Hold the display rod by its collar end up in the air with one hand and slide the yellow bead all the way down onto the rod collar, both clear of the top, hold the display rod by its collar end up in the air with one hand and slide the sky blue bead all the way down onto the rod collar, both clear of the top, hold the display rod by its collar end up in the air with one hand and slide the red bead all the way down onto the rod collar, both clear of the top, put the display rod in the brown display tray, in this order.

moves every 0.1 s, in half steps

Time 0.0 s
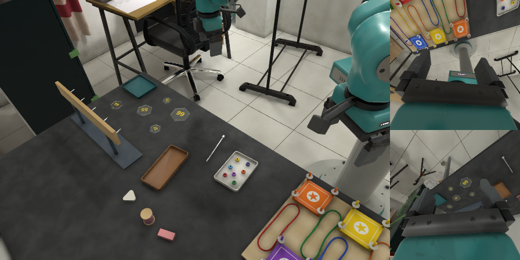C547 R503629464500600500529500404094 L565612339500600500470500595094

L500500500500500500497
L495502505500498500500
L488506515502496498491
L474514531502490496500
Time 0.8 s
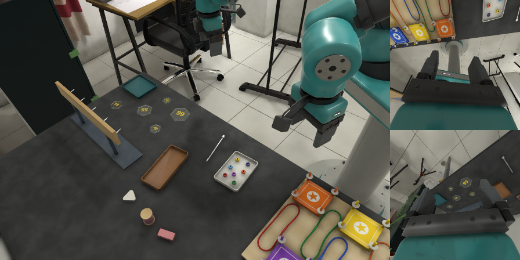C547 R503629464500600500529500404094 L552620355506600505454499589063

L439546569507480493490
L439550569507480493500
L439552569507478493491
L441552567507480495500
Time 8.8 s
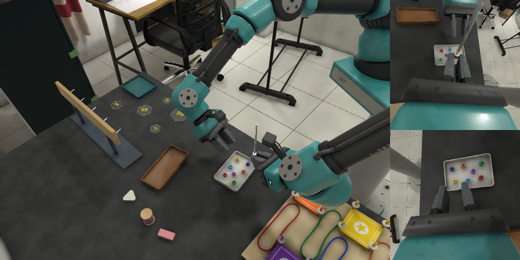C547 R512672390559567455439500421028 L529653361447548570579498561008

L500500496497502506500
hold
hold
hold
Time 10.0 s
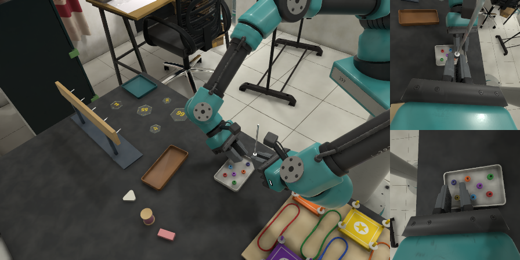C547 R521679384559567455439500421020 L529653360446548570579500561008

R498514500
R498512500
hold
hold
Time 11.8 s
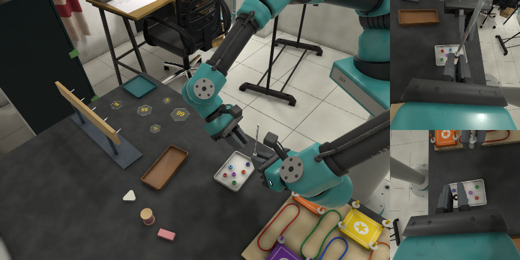C547 R521656379558567453437500422013 L529653360446548570579500561008

R501400472500504500500
R501400474500504500500
R501398474500504500500
R501400474500504500500
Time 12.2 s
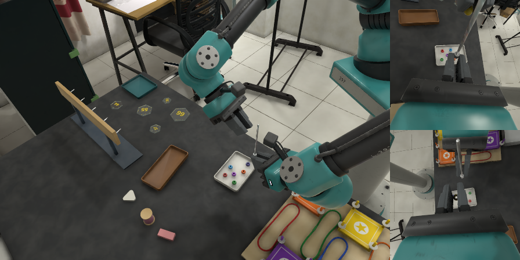C547 R521634373556567452435500424013 L529653360446548570579500561008

R501402472500504500500
R508412465500504500500
R517430462
R518454466498502498500
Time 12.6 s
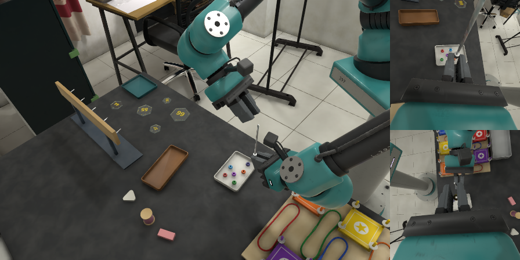C547 R523616366555567450433500426013 L529653360446548570579500561008

R515476478
R507492489500500500500
R502498496
hold
R500500500
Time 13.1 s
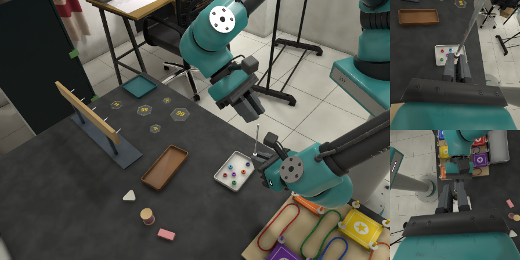C547 R525614363555567450433500426013 L529653360446548570579500561008

hold
hold
R509500495
R517502492
R519504490
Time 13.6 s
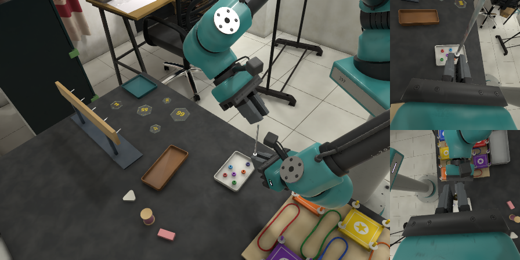C547 R527615362555567450433500426013 L529653360446548570579500561008

R515508492
R509510495
R504510499
R500510500
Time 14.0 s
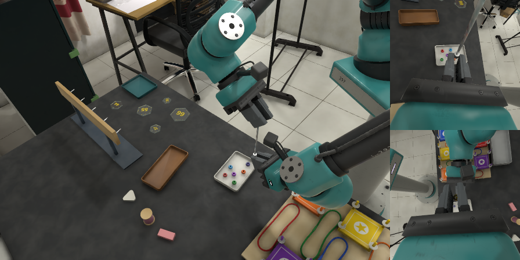C547 R529617361555567450433500426013 L529653360446548570579500561008

R500510500
R500510500
R500508500
hold
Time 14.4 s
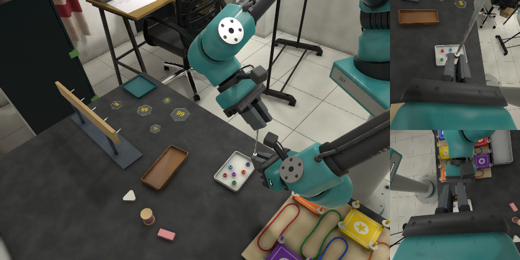C547 R529619361555567450433500426013 L529653360446548570579500561008

R500502500
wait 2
R500512500
R500524500
R500540500
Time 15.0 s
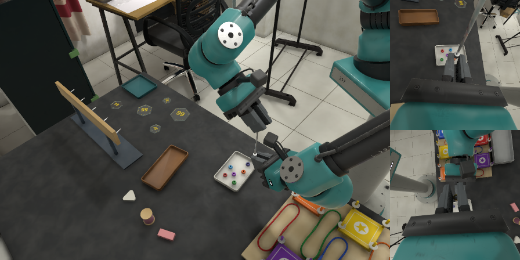C547 R529621361555567450433500426013 L529653360446548570579500561008

R500548500
R500554500
R500554500
R500554500
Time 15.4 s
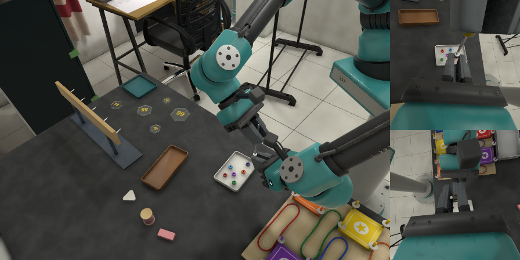C547 R529633361555567450433500426013 L529653360446548570579500561008

R500550500
R500542500
R500532500
R500522500
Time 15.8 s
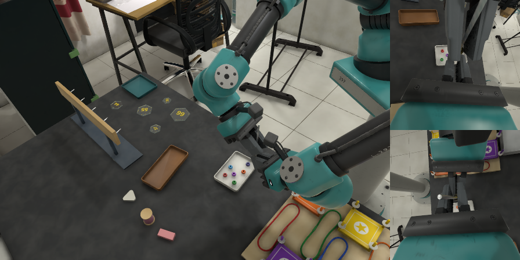C547 R529642361555567450433500426013 L529653360446548570579500561008

R500516500
hold
hold
L500498500
hold
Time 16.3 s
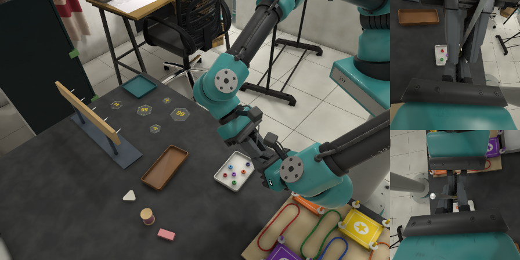C547 R529644361555567450433500426013 L529653360446548569579500561008

R500502500500500500510
R500502500500500500509
hold
hold
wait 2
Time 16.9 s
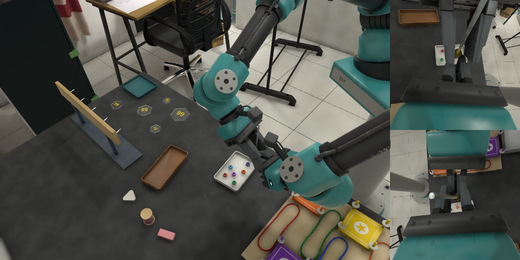C547 R529644361555567450433500426022 L529653360446548570579500561008

R491498509
R479498520500500500505
R459498535
R446502548
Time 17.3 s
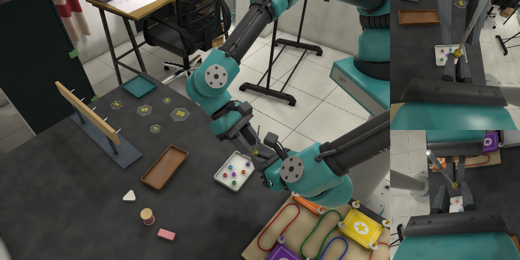C547 R522644367555567450433500426027 L529653360446548570579500561008

R443528555
R447556554
R453574551
R456580547
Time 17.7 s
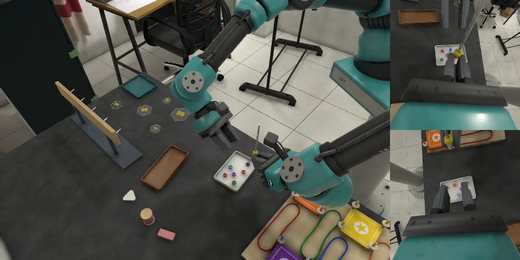C547 R511656379555567450433500426027 L529653360446548570579500561008

R463580540
R470570533
R479554524
R488532515
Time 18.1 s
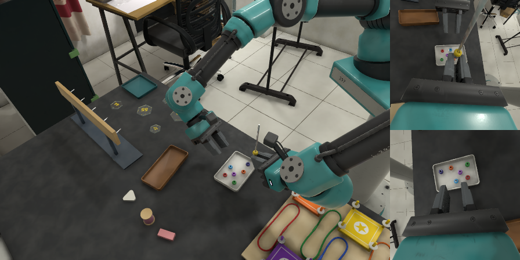C547 R506670385555567450433500426027 L529653360446548570579500561008

R493514505
R498504502
hold
hold
hold
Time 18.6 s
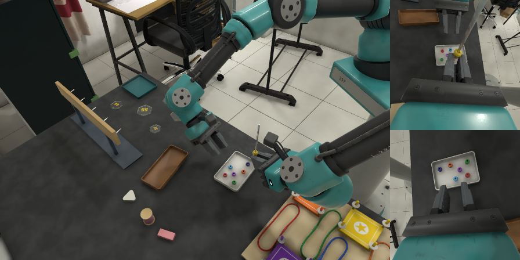C547 R505671386555567450433500426027 L529653360446548570579500561008

R509504493500500500495
R520508484
R534514470
R543520461
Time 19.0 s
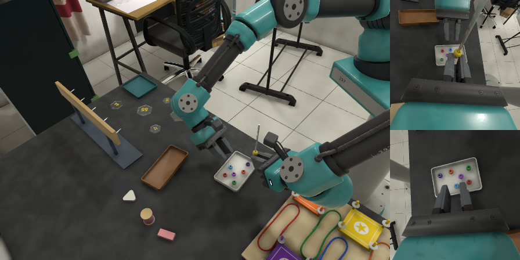C547 R510673381555567450433500426022 L529653360446548570579500561008

R538528466
R523530481
R509524491
R502518498
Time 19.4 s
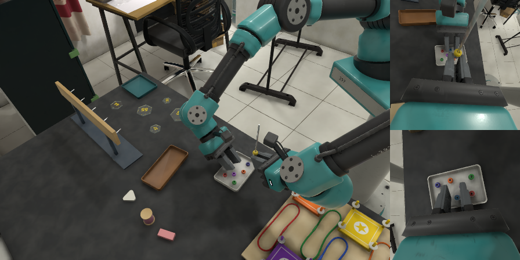C547 R515679377555567450433500426022 L529653360446548570579500561008

R500514502
R500512500
hold
hold
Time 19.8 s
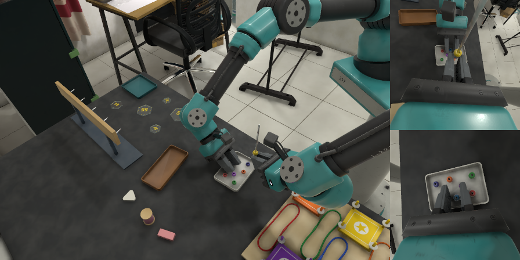C547 R515681377555567450433500426022 L529653360446548570579500561008

hold
R500500500500500500478
hold
hold
hold
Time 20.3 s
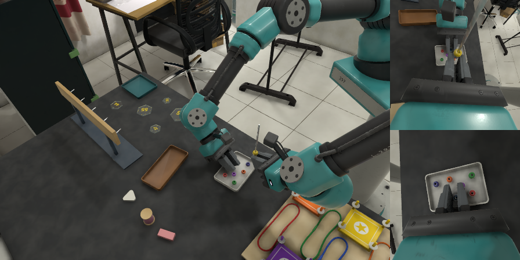C547 R515681377555567450433500426013 L529653360446548570579500561008

hold
hold
R500488500
R500472500
R502446496
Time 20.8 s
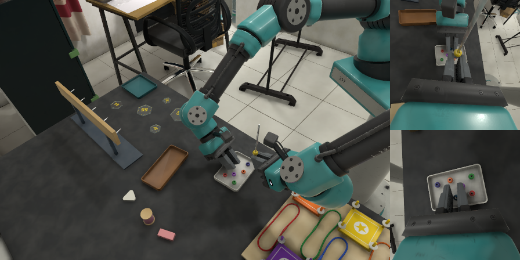C547 R515678377555567450433500426013 L529653360446548570579500561008

R505422493
R507408489
R512402487500500500500
R512398485
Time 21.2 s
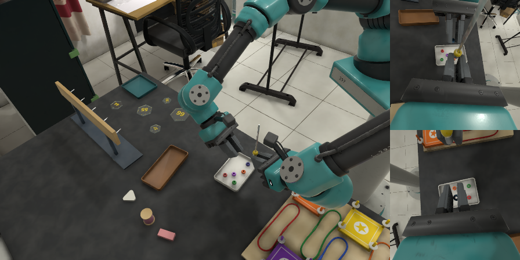C547 R517659375554567450432500426013 L529653360446548570579500561008

R510396487
R512398485
R512398485498500502500
R512400485
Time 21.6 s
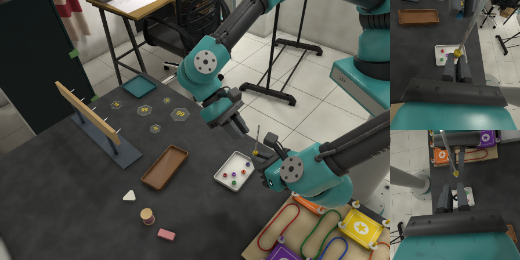C547 R519636372554567450432499426013 L529653360446548570579500561008

R512400483
R520412472
R526430467
R524456469500500500500
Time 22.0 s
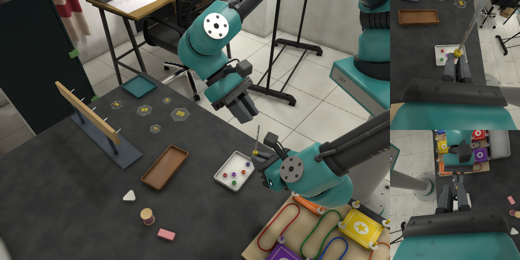C547 R523617366554567449432499426013 L529653360446548570579500561008

R517478478
R510492487
hold
hold
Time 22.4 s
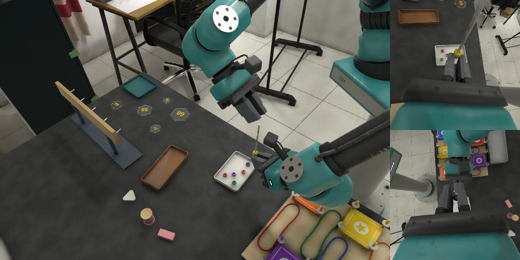C547 R526614363554567449432499426013 L529653360446548570579500561008

hold
hold
R509502495502500500500
R517502490
R519504490502500500500
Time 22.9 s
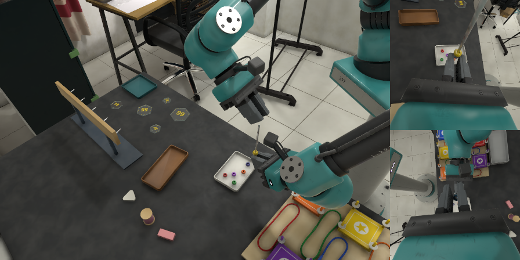C547 R527614362554568450432499426013 L529653360446548570579500561008

R515508492502500500500
R509510495
R502512498
R500512500
